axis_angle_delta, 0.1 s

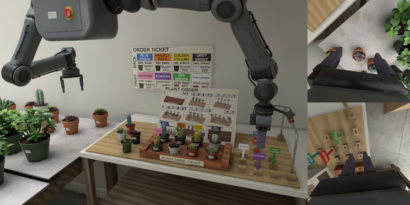R 224 -690 148, 0 0 -100, -99 -17 0, 26. L 213 346 272, 0 0 -100, -82 58 0, 94. Base. Camera -712 -786 567, 82 51 -27, 52 -85 -3

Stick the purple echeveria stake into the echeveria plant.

right position: 0.1 0.1 -0.7; rotation: -0.66 -0.71 -0.24 0.2
left position: 0.0 0.0 0.0
